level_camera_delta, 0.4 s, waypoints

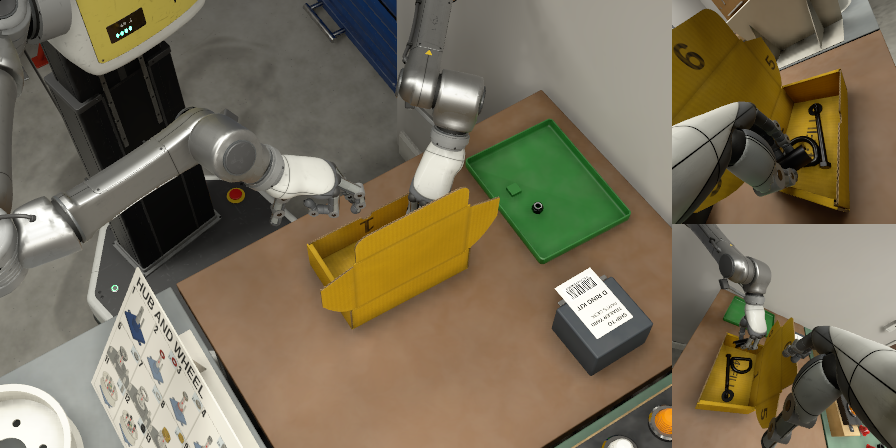R -103 1319 861, 0 100 0, 99 0 16, 104, tips 9 -10 133, 26 112 135, 7 113 135, -11 43 72. L 77 1545 996, 1 100 0, 40 -1 92, 19, tips 15 -32 134, 25 -66 135, 6 -66 135, -11 -47 60. Base. Camera 1646, -4 85 53, 100 5 0

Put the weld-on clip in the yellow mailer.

R499500499500500500500t500500500i500500500m499500500 L398489416500544500485t499478493i499510497m500510496r500500500 B500500500
